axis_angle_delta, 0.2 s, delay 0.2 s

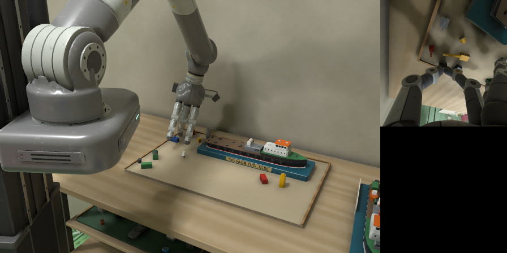R 223 566 51, -24 1 -97, -1 -100 -1, 0, tips 0 -12 176, 30 118 163, 0 11 178, -30 117 163. Base. Camera 332 -660 567, -6 92 -39, 100 7 1

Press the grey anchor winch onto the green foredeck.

position: 4.9 -3.0 6.8; rotation: 0.03 -0.05 -1.00 3.3; thumb: 0.0 0.8 -0.3; index: 0.0 -1.3 0.9; middle: 0.0 -1.4 -0.6; ring: 0.0 -1.3 0.9
base: 0.0 0.0 0.0
